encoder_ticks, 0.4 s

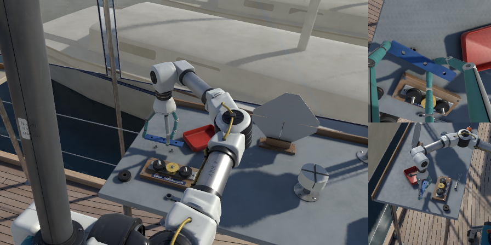R joints 108 13 -98 60 -80 93 -43, 659 7 57, -1 -6 -100, -2 -100 6, 78, tips 0 -98 199, 17 9 202, -17 9 202. Torso joints 245. Camera -216 -292 855, 77 20 -61, 28 -96 4
3279,2196,933,2733,1133,3104,1564,78,0,-98,199,17,9,202,-17,9,202,245

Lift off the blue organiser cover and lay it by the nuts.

3245,2197,921,2742,1110,3064,1572,63,0,-93,201,7,4,199,-6,4,199,245
